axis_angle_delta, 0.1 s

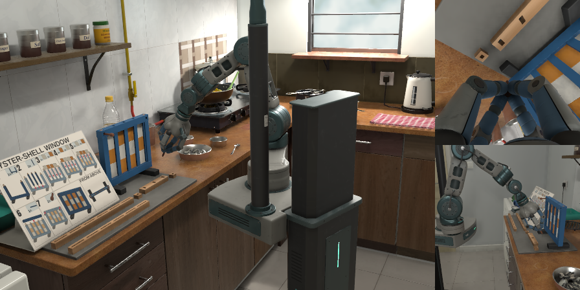R 573 44 960, 50 17 -85, 80 28 53, 6, tips 0 -12 157, 12 0 157, 0 13 157, -12 0 157. Base. Camera -974 1100 1548, 72 -62 -30, -66 -75 -4

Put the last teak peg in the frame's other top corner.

position: 0.6 -0.2 1.8; rotation: 0.32 -0.95 0.00 9.7; gripper: 0.0; thumb: 0.0 2.1 -1.3; index: -3.3 0.0 -2.3; middle: 0.0 -3.0 -2.2; ring: 3.2 0.0 -2.3
base: 0.0 0.0 0.0
